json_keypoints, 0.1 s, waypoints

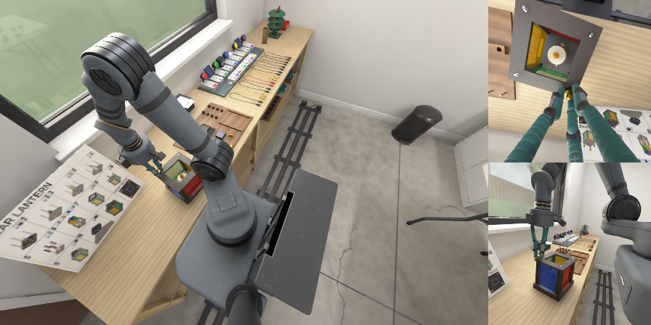R 460 -65 173, 1 -1 -100, -79 61 -1, 20. Base. Camera -31 107 838, 23 -48 -85, -90 -43 0
{"arm": {"points": [459.5, -63.2, 293.0, 476.1, -77.0, 173.2, 444.5, -52.4, 172.7]}, "base": [0.0, 0.0, 0.000]}

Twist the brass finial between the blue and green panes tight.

{"arm": {"points": [459.9, -64.0, 293.4, 464.0, -74.8, 173.5, 455.8, -56.6, 173.3]}, "base": [0.1, -0.9, 0.000]}
